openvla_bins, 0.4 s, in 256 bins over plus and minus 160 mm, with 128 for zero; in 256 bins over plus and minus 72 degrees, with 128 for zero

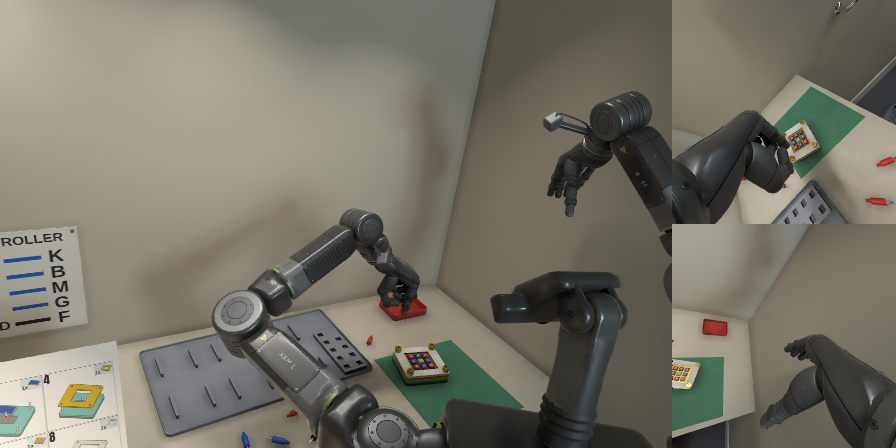R 465 -48 1008, -10 91 40, 14 -38 91, 96, tips 15 -12 123, 21 106 124, 4 106 125, -13 107 122, -28 104 102. L 136 189 1090, -10 91 39, -97 0 -26, 0, tips 20 -41 99, 16 -64 128, 6 -44 88, -10 -39 75, -22 -37 63. Base. Camera 1599, 10 -91 -39

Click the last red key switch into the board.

128 128 128 128 128 128 255 128 128 128 128 128 128 128 128 128 128 128 128 128 128 128 128 128 128 128 128 128 255 126 156 132 131 108 124 128 89 143 126 77 153 123 75 152 128 128 128
